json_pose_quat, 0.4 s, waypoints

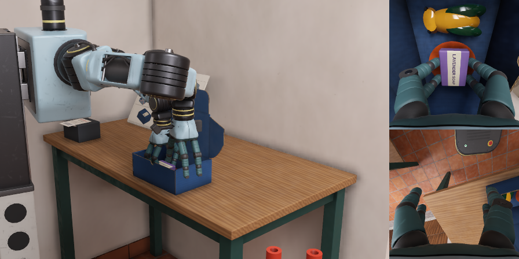R 324 -251 151, 0 0 -100, 7 100 0, 112, tips 19 -66 131, 19 66 131, -19 66 131, -19 -66 131. L 391 46 42, -1 0 -100, -96 -26 1, 44, tips 19 30 131, 19 -31 131, -19 -31 131, -19 30 131. Base. Camera -226 -1366 611, 45 85 -28, 89 -46 0
{"right": {"position": [0.324, -0.251, 0.151], "rotation": [0.001, -0.035, -0.999, 0.001], "gripper": 0.112, "thumb": [0.019, -0.066, 0.131], "index": [0.019, 0.066, 0.131], "middle": [-0.019, 0.066, 0.131], "ring": [-0.019, -0.066, 0.131]}, "left": {"position": [0.391, 0.046, 0.042], "rotation": [0.002, 0.795, -0.607, -0.002], "gripper": 0.044, "thumb": [0.019, 0.030, 0.131], "index": [0.019, -0.031, 0.131], "middle": [-0.019, -0.031, 0.131], "ring": [-0.019, 0.030, 0.131]}, "base": [0.000, 0.000, 0.000]}

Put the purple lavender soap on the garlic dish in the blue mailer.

{"right": {"rotation": [0.002, -0.035, -0.999, 0.002]}, "left": {"position": [0.391, 0.046, 0.031], "rotation": [0.001, 0.797, -0.604, 0.000], "gripper": 0.029, "thumb": [0.019, 0.017, 0.128], "index": [0.019, -0.010, 0.126], "middle": [-0.019, -0.010, 0.126], "ring": [-0.019, 0.010, 0.126]}}
